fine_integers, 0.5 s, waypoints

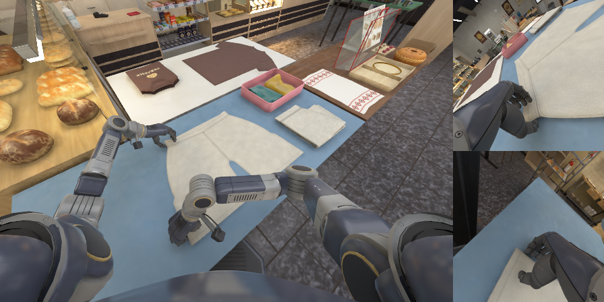R 181 125 20, 7 -9 -99, -60 79 -12, 40, tips 15 19 124, 21 74 126, 4 75 125, -13 75 122, -27 77 109. L 582 292 19, 10 -12 -99, -60 79 -16, 40, tips 15 -19 124, 21 -74 126, 4 -74 125, -13 -75 122, -27 -77 110. Base. Head 0 54. Camera 106 2 613, 58 0 -81, 0 -100 0
18104,12534,2006,-9934,29335,-1681,3983,1480,1942,12443,2081,7393,12565,379,7457,12527,-1289,7484,12208,-2741,7697,10932,58157,29203,1920,-9866,29173,-2275,4012,1498,-1908,12422,2129,-7420,12570,420,-7420,12543,-1269,-7461,12172,-2699,-7717,10953,0,0,0,13,9483

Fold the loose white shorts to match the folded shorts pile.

18090,12513,1557,-9934,29337,-1676,3976,1464,1937,12452,2072,7456,12589,383,7473,12493,-1291,7465,12204,-2737,7727,10921,58154,29230,1613,-9868,29172,-2275,3980,1510,-1970,12419,2125,-7416,12572,424,-7415,12566,-1266,-7467,12169,-2706,-7733,10952,0,0,0,10,9482
